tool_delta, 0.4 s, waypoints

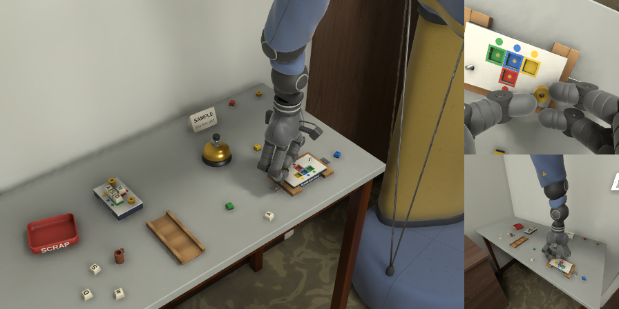R 117 893 1016, 0 100 0, -58 0 -82, 6, tips 0 -17 159, 15 16 161, -15 8 158. Camera 919, 0 64 77, 100 0 0

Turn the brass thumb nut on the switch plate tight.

R501502500500500466510t500496500i500503500m500510501
